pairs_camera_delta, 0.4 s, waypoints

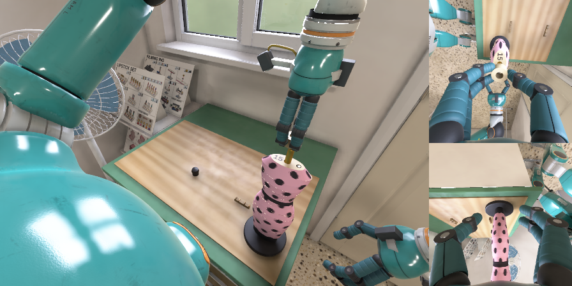R 266 233 413, -46 45 77, -56 52 -64, 64, tips 0 -41 145, 12 40 147, -12 40 147. L 140 -13 339, 1 77 63, 58 -52 63, 18, tips 0 18 145, 12 -17 147, -12 -17 147. Base. Camera 564, -1 -78 -63

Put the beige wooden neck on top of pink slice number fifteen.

R: position x=+0 y=-1 z=+0 grip=+1 middle middle_x=+0 middle_y=+0 middle_z=+0 | L: position x=+2 y=+3 z=-1 rotation rx=-0.2 ry=+0.1 rz=-0.2 grip=-15 thumb thumb_x=+0 thumb_y=-8 thumb_z=-3 index index_x=+0 index_y=+6 index_z=-2 middle middle_x=+0 middle_y=+7 middle_z=-2 | base forward=+0 left=+0 turn_left=+0.0
